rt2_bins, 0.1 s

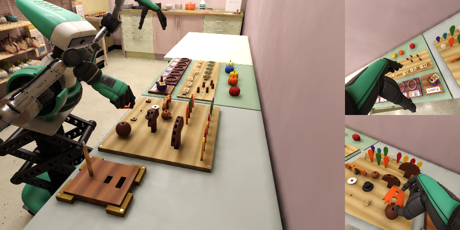R 446 -283 135, 9 33 -94, 96 -27 0, 26, tips 15 18 124, 15 74 125, 6 45 63, -10 42 56, -22 42 51. L 519 196 312, 0 0 -100, -100 0 0, 96, tips 15 12 123, 21 -106 124, 4 -106 125, -13 -107 122, -28 -104 102. Base. Camera 600 -956 502, 2 86 -52, 100 -1 2

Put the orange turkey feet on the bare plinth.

0 122 111 134 128 128 128 226 128 128 128 128 128 128 128 128 128 128 128 128 128 128 128 128 128 128 128 128 128 0 128 128 128 128 128 128 128 128 128 128 128 128 128 128 128 128 128 128
